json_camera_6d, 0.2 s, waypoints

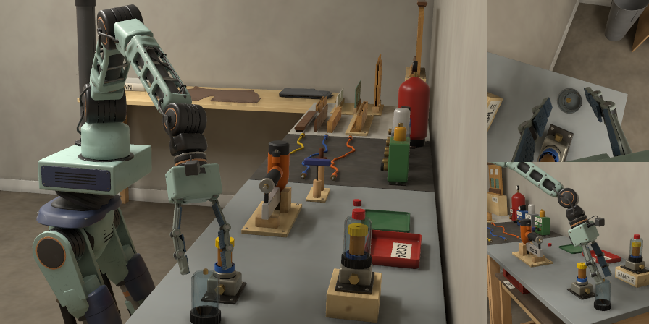R -73 188 1434, 15 97 -21, -94 8 -34, 70. Camera 636, 1 -97 -23
{"arm": {"position": [-0.073, 0.188, 1.434], "rotation": [0.312, -0.245, -0.918, -0.938, 0.076, -0.339], "gripper": 0.070}}

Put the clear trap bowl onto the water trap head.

{"arm": {"position": [-0.073, 0.215, 1.440], "rotation": [0.311, -0.246, -0.918, -0.938, 0.078, -0.339], "gripper": 0.070}}
